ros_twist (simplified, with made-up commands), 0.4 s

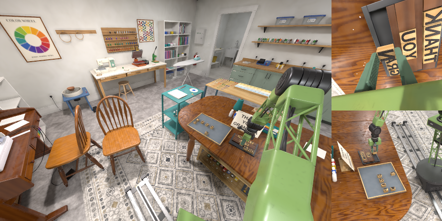R 860 -170 58, 1 0 -100, 93 -38 0, 35. Base. Camera 21 227 879, 75 31 -59, 38 -93 0

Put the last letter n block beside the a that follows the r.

twist: {linear: {x: -0.009, y: -0.015, z: -0.017}, angular: {x: 0.00, y: 0.00, z: 0.00}}
gripper: {position: 0.022}
cmd_vel: {linear: {x: 0.000, y: 0.000}, angular: {z: 0.000}}
